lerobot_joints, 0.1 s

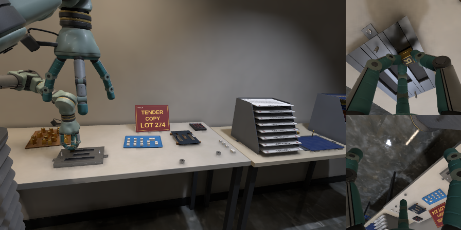R joints 120 35 -82 101 -114 140 108, 421 -165 411, 0 0 -100, 0 100 0, 142, tips 0 -82 147, 71 41 147, -71 41 147. L joints 82 71 -101 125 -136 97 108, 367 365 50, 1 9 -100, 17 98 9, 10, tips 0 23 149, 6 -6 145, -6 -6 145. Torso joints 409. Base. Camera 415 -653 519, 42 86 -29, 90 -43 6
{"right_j1.pos": 120.0, "right_j2.pos": 35.4, "right_j3.pos": -82.1, "right_j4.pos": 100.5, "right_j5.pos": -113.9, "right_j6.pos": 139.9, "right_j7.pos": 108.0, "right_grip.pos": 100, "right_thumb_x.pos": 0.0, "right_thumb_y.pos": -81.8, "right_thumb_z.pos": 146.7, "right_index_x.pos": 70.7, "right_index_y.pos": 40.8, "right_index_z.pos": 146.7, "right_middle_x.pos": -70.7, "right_middle_y.pos": 40.8, "right_middle_z.pos": 146.7, "left_j1.pos": 81.9, "left_j2.pos": 70.6, "left_j3.pos": -100.6, "left_j4.pos": 125.4, "left_j5.pos": -136.2, "left_j6.pos": 96.7, "left_j7.pos": 108.2, "left_grip.pos": 7, "left_thumb_x.pos": 0.0, "left_thumb_y.pos": 22.7, "left_thumb_z.pos": 148.6, "left_index_x.pos": 6.0, "left_index_y.pos": -6.0, "left_index_z.pos": 145.4, "left_middle_x.pos": -6.0, "left_middle_y.pos": -6.0, "left_middle_z.pos": 145.4, "t1.pos": 409.3, "forward.pos": 0.0, "left.pos": 0.0, "turn_left.pos": 0.0}

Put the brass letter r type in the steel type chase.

{"right_j1.pos": 120.0, "right_j2.pos": 35.4, "right_j3.pos": -82.1, "right_j4.pos": 100.5, "right_j5.pos": -113.9, "right_j6.pos": 139.9, "right_j7.pos": 108.0, "right_grip.pos": 100, "right_thumb_x.pos": 0.0, "right_thumb_y.pos": -81.8, "right_thumb_z.pos": 146.7, "right_index_x.pos": 70.7, "right_index_y.pos": 40.8, "right_index_z.pos": 146.8, "right_middle_x.pos": -70.7, "right_middle_y.pos": 40.8, "right_middle_z.pos": 146.8, "left_j1.pos": 80.4, "left_j2.pos": 70.4, "left_j3.pos": -100.8, "left_j4.pos": 125.0, "left_j5.pos": -137.0, "left_j6.pos": 95.3, "left_j7.pos": 109.1, "left_grip.pos": 0, "left_thumb_x.pos": 0.0, "left_thumb_y.pos": -4.8, "left_thumb_z.pos": 134.6, "left_index_x.pos": -5.5, "left_index_y.pos": 10.6, "left_index_z.pos": 134.4, "left_middle_x.pos": 5.5, "left_middle_y.pos": 10.6, "left_middle_z.pos": 134.4, "t1.pos": 409.3, "forward.pos": 0.0, "left.pos": 0.0, "turn_left.pos": 0.0}
